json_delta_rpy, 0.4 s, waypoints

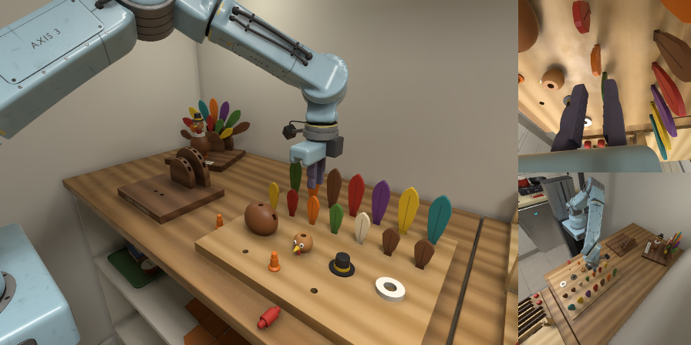R 627 -222 127, 0 -1 -100, 100 0 0, 18. Base. Camera 144 -491 363, 69 62 -38, 66 -75 -1

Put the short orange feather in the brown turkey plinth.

{"arm": {"position": {"x": -7.9, "y": -0.6, "z": -61.3}, "rotation": {"roll": 0.1, "pitch": 0.3, "yaw": 0.1}}}
